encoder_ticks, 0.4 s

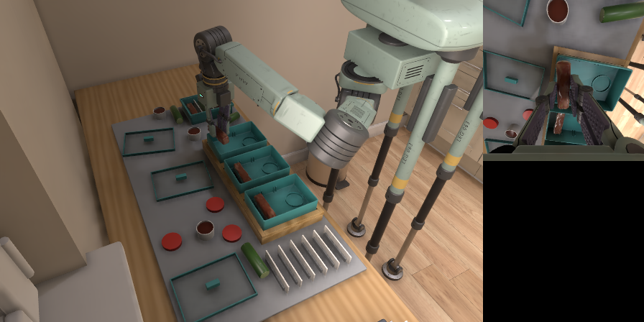R joints -45 107 68 112 66 103 7, 623 -102 119, 0 0 -100, -98 -18 0, 22. Torso joints 573. Base. Camera 897 640 715, -31 -67 -67, -90 43 0
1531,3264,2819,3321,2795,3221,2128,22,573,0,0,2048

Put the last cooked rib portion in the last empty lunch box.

1505,3280,2818,3344,2772,3206,2240,20,572,0,0,2048
